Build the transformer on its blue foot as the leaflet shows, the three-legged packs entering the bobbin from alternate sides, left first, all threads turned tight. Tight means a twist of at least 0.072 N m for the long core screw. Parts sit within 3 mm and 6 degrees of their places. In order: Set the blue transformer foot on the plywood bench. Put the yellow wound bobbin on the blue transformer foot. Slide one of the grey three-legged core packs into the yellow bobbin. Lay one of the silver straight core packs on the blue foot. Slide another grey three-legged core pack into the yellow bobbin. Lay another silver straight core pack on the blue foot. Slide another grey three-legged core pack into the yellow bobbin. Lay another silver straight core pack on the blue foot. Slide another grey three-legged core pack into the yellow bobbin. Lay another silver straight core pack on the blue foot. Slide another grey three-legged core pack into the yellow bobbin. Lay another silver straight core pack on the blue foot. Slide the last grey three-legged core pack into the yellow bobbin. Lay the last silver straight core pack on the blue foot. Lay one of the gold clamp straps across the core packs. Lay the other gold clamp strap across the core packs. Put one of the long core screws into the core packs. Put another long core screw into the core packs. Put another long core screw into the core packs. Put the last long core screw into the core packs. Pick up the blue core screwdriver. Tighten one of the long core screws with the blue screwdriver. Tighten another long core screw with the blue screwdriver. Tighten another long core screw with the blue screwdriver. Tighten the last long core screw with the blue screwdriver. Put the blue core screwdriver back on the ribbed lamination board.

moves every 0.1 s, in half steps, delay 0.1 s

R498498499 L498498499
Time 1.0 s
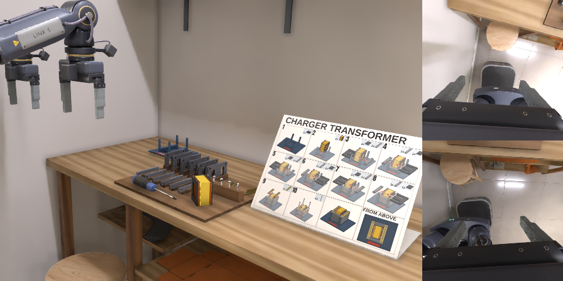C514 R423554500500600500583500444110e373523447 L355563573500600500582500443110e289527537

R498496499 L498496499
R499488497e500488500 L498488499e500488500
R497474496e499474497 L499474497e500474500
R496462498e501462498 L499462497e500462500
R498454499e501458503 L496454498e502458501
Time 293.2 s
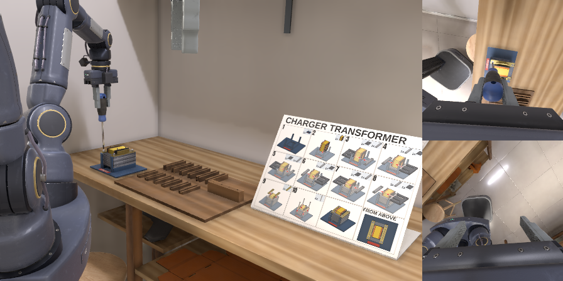C514 R490510404500600500521500402110e417479399 L405569614501600500544500590031e397486540

L498500499500392500500
L501506498500432500500
L498512499500480500500
L499510497500544500500
L497504496500592500500
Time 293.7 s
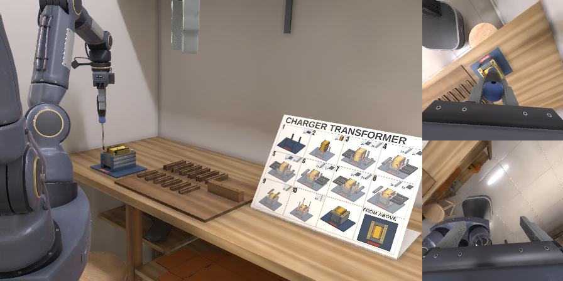C514 R490510404500600500521500402110e417479399 L406570614502600500489500599031e399486540

L497504496500614500500
L497504496500620500500
L497504496500622500500
L497504496500620500500
L496504498500620500500
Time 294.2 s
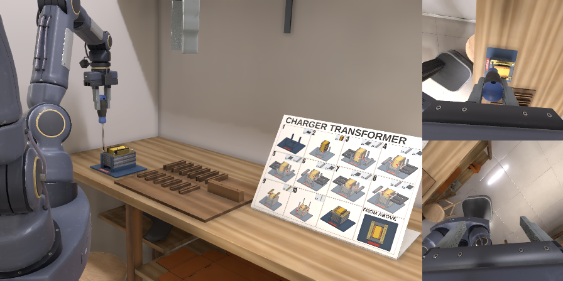C514 R490510403500600500521500402110e417479399 L405571614501600499579499561031e397486541

L498504499500622500500
L498504499500620500500
L498504499500622500500
L498504499500624500500
L498504499500622500500
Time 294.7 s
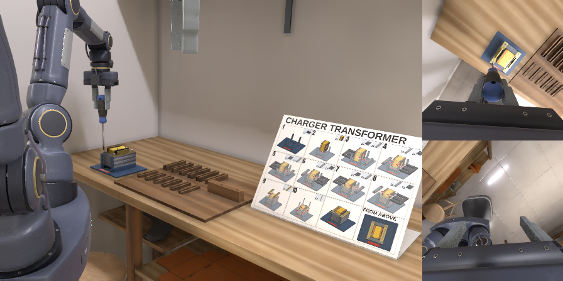C514 R490510403500600500521500402110e417479399 L405571614500600498591499458031e397486541

L498504499500620500500
L498504499500620500500
L498504499500622500500
L498504499500620500500
L498504499500620500500
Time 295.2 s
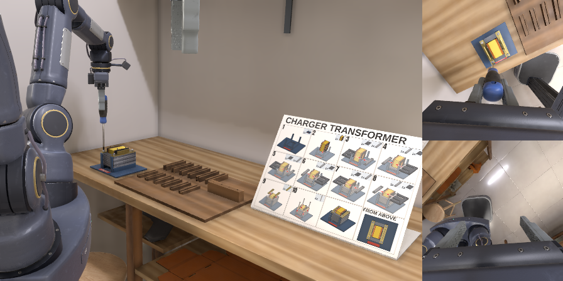C514 R490510404500600500521500402110e417479399 L405571614498600500504500400031e396486541

L500504500500620500500
L500504500500622500500
L500504500500620500500
L500504500500618500500
L500504500500612500500
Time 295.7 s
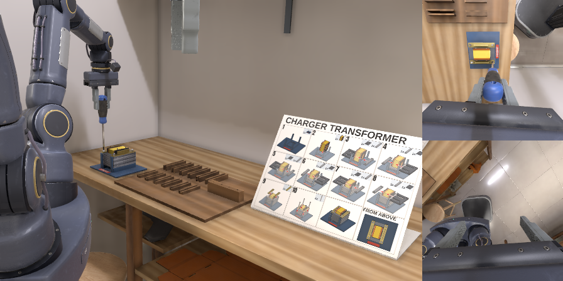C514 R490510403500600500521500402110e417479399 L405571614499600501414500449031e395486541

L501504498500574500500
L499504497500530500500
hold
hold
L498496499498490499500
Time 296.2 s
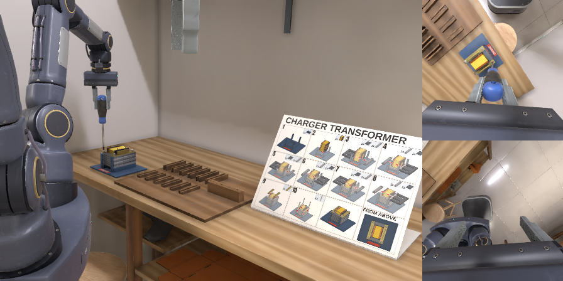C514 R490510404500600500521500402110e417479399 L405571614499600502401500489031e394486540

L498488499498474499500
L498488499500438500500
L497492496500404500500
L497498496500386500500
L497498496500384500500
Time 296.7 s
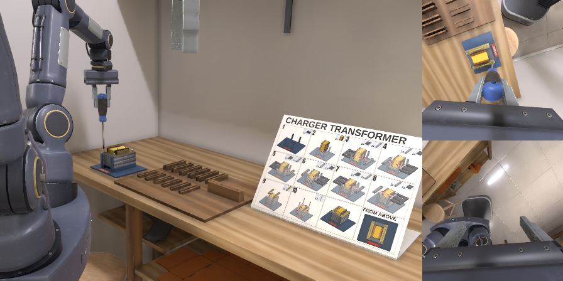C514 R490510404500600500521500402110e417479399 L405569614499600501419500441031e394486540

L497498496500382500500
L497498496500382500500
L499498497500386500500
L499498497500384500500
L500498496498386499500
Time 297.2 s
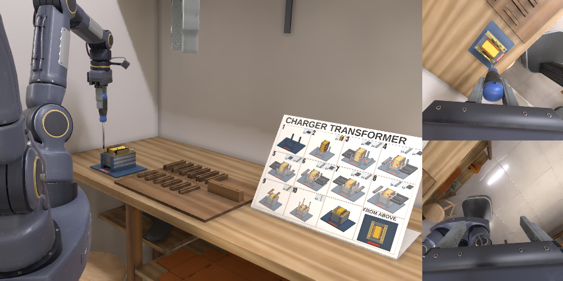C514 R490510404500600500521500402110e417479399 L405569614498600500513500401031e395486540

L500498496498382499500
L499498497500384500500
L501498498500386500500
L501498498500382500500
L499498497500384500500
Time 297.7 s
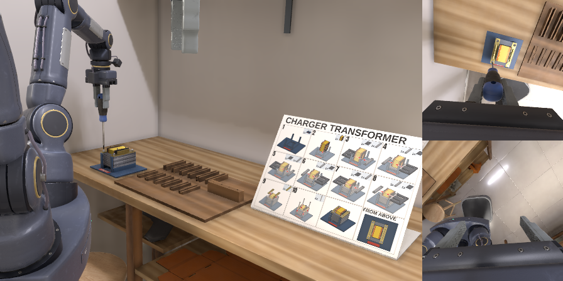C514 R490510404500600500521500402110e417479399 L405569614500600498593499463031e396486541

L499498497500384500500
L501498498500386500500
L501498498500384500500
L500498500500386500500
L500498500500382500500
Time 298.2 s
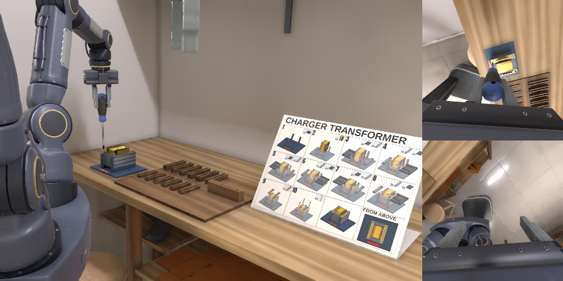C514 R490510404500600500521500402110e417479399 L405569614501600499577500564031e397486540

L500498500502384501500
L500498500502384501500
L498498499500392500500
L498506499501430498500
L496512498500480500500
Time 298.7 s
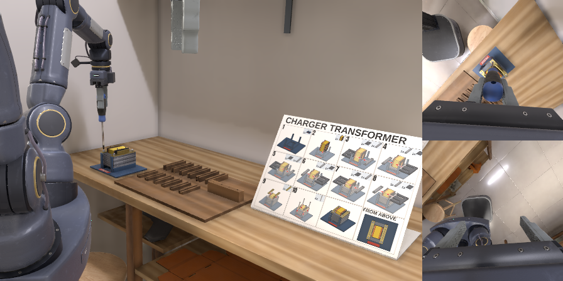C514 R490510404500600500521500402110e417479399 L406569614501600500487500599031e397486540

L499510497500544500500
L499504497500592500500
L497504496500616500500
L497504496500622500500
L497504496500620500500
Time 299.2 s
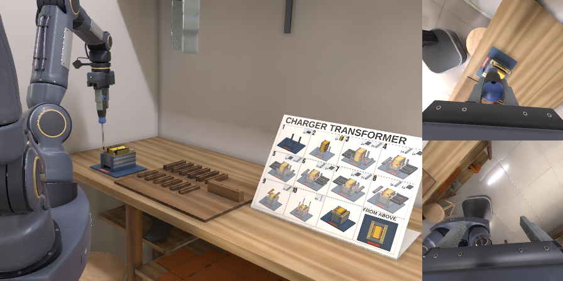C514 R490510403500600500521500402110e417479399 L405571614502600500547500589031e397486541

L499504497500620500500
L496504498500620500500
L498504499500624500500
L496504498500622500500
L498504499500620500500
